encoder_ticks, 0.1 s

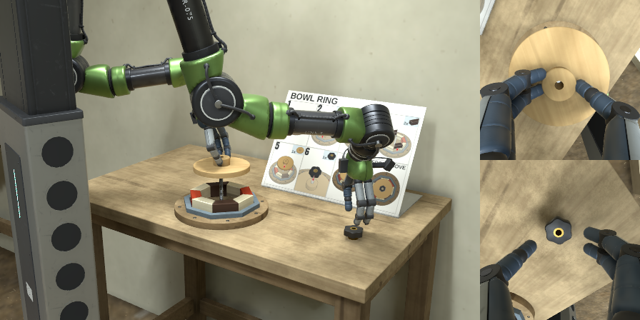R joints 27 9 76 40 -89 83, 493 -349 69, 0 0 -100, -38 -93 0, 61, tips 0 -40 145, 12 38 147, -12 38 147. L joints -32 -14 112 42 -92 74, 325 -27 151, 21 -20 -96, -70 -71 0, 36, tips 0 27 145, 12 -25 146, -12 -27 146. Torso joints 807. Base. Camera -436 -1231 600, 54 79 -31, 83 -56 0
2352,2146,2910,2503,1040,2992,61,0,-40,145,12,38,147,-12,38,147,1689,1888,3321,2531,1005,2893,36,0,27,145,12,-25,146,-12,-27,146,807,0,0,2048

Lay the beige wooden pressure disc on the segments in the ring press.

2352,2146,2910,2503,1040,2992,61,0,-40,145,12,38,147,-12,39,147,1688,1885,3317,2528,1010,2889,21,0,15,142,12,-16,144,-12,-16,144,807,0,0,2048
